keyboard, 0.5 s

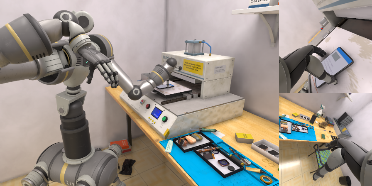R -122 161 561, 0 100 0, 93 0 -36, 81, tips 13 -10 103, 18 89 104, 3 90 105, -11 90 102, -24 88 86. L 172 400 1284, 0 100 1, 41 1 -91, 78, tips 13 6 104, 20 -84 105, 5 -84 105, -8 -34 55, -18 -33 50. Camera 1333, -1 34 94, 100 2 0

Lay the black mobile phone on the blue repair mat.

L> f7
